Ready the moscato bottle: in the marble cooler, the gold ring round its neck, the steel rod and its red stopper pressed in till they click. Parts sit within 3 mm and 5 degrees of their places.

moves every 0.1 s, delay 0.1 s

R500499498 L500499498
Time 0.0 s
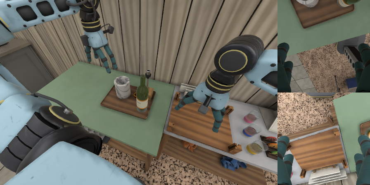C547 R551587306500600500422500562112t519434631i519566631m481566631r481434631e597541246 L459570360500600500578500437112t519566631i519434631m481434631r481566631e405526306 E539547

B500502501
B501508503
B503517506
B504526509
B505534512
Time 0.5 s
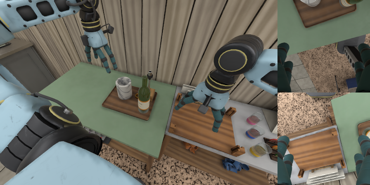C547 R550587307500600500422500562112t519434631i519566631m481566631r481434631e597541246 L458569360500600500578500437112t519566631i519434631m481434631r481566631e405526307 E539547

B505541514
B506547516
R499500499 B507552518
B508556520
B508560521
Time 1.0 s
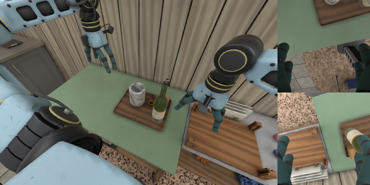C547 R550587307500600500422500562112t519434631i519566631m481566631r481434631e599541244 L458570360500600500578500437112t519566631i519434631m481434631r481566631e407526305 E539547

B507561522
B507561522
B508560521
B508558520
B507554519
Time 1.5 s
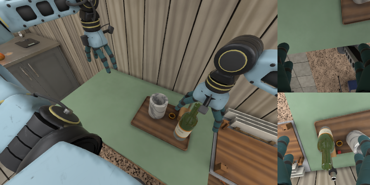C547 R551587306500600500422500562112t519434631i519566631m481566631r481434631e600541243 L459570360500600500578500437112t519566631i519434631m481434631r481566631e408526304 E539547

B506550517
B505546514
B502540510
B500532509
B501521510
